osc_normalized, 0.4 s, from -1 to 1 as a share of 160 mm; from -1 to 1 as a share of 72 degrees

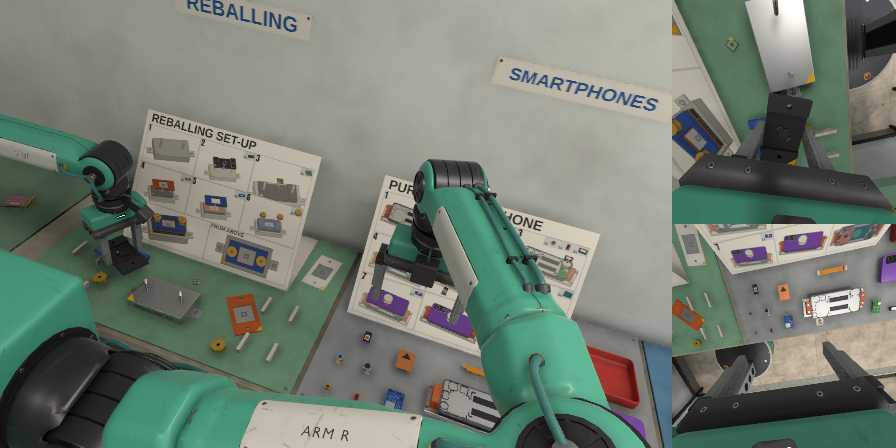R 417 -489 257, 0 0 -100, 0 -100 0, 110. L 479 107 76, -1 1 -100, -91 42 1, 55. Base. Camera -125 -486 793, 76 19 -61, 32 -94 11

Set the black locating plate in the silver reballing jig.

[0.000, -0.002, -0.001, 0.000, 0.000, 0.000, -1.00, -0.146, -0.538, 0.051, -0.003, -0.007, 0.266, 0.20, 0.000, 0.000, 0.000]
